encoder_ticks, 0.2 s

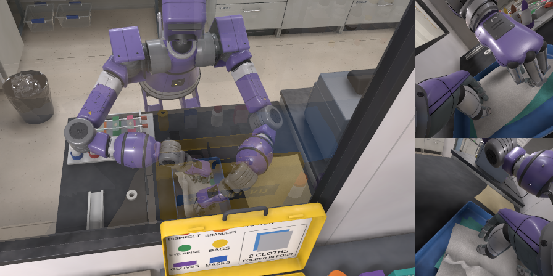R joints 101 43 -87 114 79 -49 -15, 430 -14 26, 0 0 -100, 13 99 0, 14, tips 15 32 124, 23 62 126, 6 62 125, -10 40 66. L joints 90 16 -56 71 83 -78 -56, 550 -22 29, 0 0 -100, 13 99 0, 14, tips 15 -33 125, 21 -61 125, 4 -62 125, -13 -62 121. Torso joints 339. Base. Camera 1152 -252 1169, -61 22 -76, 28 96 5
3194,2535,1059,3343,2951,1487,1880,14,15,32,124,23,62,126,6,62,125,-10,40,66,3077,2231,1411,2855,2992,1161,1410,14,15,-33,125,21,-61,125,4,-62,125,-13,-62,121,339,0,0,2048

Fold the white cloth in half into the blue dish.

3192,2547,1061,3350,2956,1488,1873,14,15,32,125,23,62,126,6,62,125,-10,40,66,3075,2223,1408,2854,2987,1166,1416,14,15,-32,125,21,-61,125,4,-61,125,-13,-62,122,339,0,0,2048
